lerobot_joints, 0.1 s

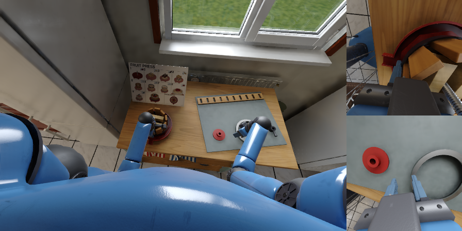R joints 28 7 86 9 -90 -67, 463 -381 71, 12 11 -99, 63 -78 -1, 40. L joints -5 -7 100 0 -94 90, 391 187 60, -1 0 -100, 100 -9 -1, 18. Torso joints 783. Base. Camera 94 7 910, 47 6 -88, 12 -99 0
{"right_j1.pos": 28.0, "right_j2.pos": 7.4, "right_j3.pos": 85.6, "right_j4.pos": 8.9, "right_j5.pos": -89.7, "right_j6.pos": -66.8, "right_grip.pos": 43, "left_j1.pos": -5.0, "left_j2.pos": -6.7, "left_j3.pos": 99.9, "left_j4.pos": 0.1, "left_j5.pos": -93.5, "left_j6.pos": 90.0, "left_grip.pos": 20, "t1.pos": 782.8, "forward.pos": 0.0, "left.pos": 0.0, "turn_left.pos": 0.0}

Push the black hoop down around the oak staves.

{"right_j1.pos": 31.6, "right_j2.pos": 9.1, "right_j3.pos": 82.3, "right_j4.pos": 8.3, "right_j5.pos": -88.6, "right_j6.pos": -69.6, "right_grip.pos": 43, "left_j1.pos": -4.8, "left_j2.pos": -6.9, "left_j3.pos": 99.4, "left_j4.pos": 0.1, "left_j5.pos": -92.8, "left_j6.pos": 89.9, "left_grip.pos": 17, "t1.pos": 782.5, "forward.pos": 0.0, "left.pos": 0.0, "turn_left.pos": 0.0}
